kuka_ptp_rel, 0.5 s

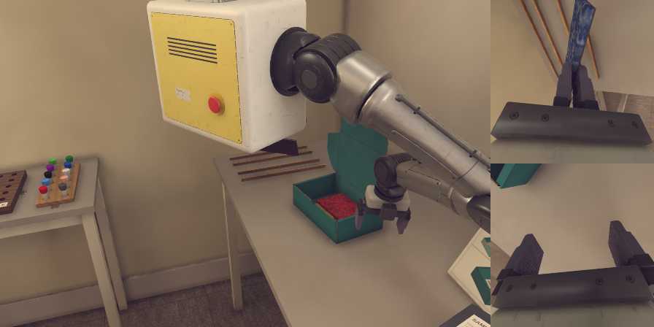R joints 9 64 -58 133 39 -67 24, 251 -251 922, 7 20 -98, 64 -76 -11, 94. L joints 77 46 -122 128 29 -85 36, 400 243 982, 45 28 -85, -77 -36 -53, 7. Torso joints 502. Base. Camera -615 -711 1565, 61 66 -44, 72 -69 -6

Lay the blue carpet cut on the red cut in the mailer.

R: PTP_REL {A1 0.03, A2 0.05, A3 0.03, A4 0.03, A5 0.06, A6 -0.02, A7 -0.01}
L: PTP_REL {A1 -0.63, A2 -15.45, A3 0.72, A4 1.24, A5 -1.70, A6 0.39, A7 -6.12}
L: GRIP(0.0)
